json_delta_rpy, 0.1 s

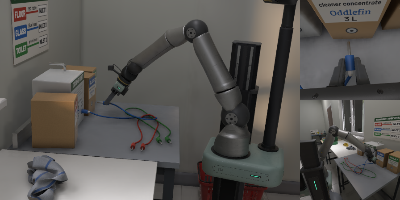R -50 -617 67, 15 -55 -82, -97 -25 -1, 17. Base. Camera 1587 113 615, -91 -29 -28, -31 95 6

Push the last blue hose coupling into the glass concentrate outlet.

{"arm": {"position": {"x": -0.2, "y": -4.3, "z": -2.7}, "rotation": {"roll": 0.1, "pitch": -0.1, "yaw": -1.0}, "grip": 0.00}}
